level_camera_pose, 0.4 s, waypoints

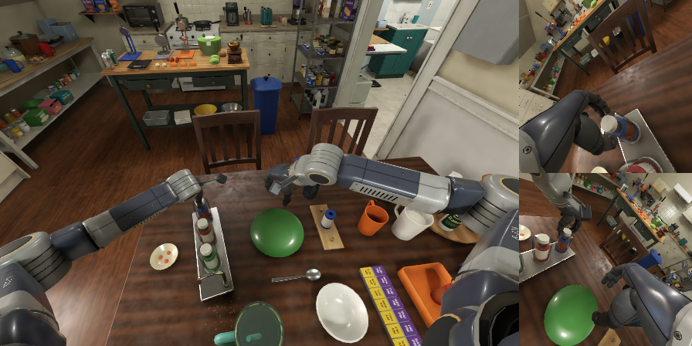R 57 489 390, 0 100 0, -56 0 83, 56, tips 15 11 125, 24 82 126, 6 83 126, -10 40 66, -22 39 60. L -222 598 449, -1 100 -1, 35 0 -94, 45, tips 15 -17 124, 24 -76 125, 7 -77 125, -10 -40 65, -22 -40 58. Base. Camera 777, 0 71 70, 100 0 0
R514622347500600500444500583056t500500500i500500500m500500500r500500500l500500500 L445649362499600499535500406045t500500500i500500500m500500500r500500500l500500500 B500500500

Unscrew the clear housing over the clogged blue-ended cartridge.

R514622348500600500444500583056 L445649362500600499468499405044t500499500r500500501
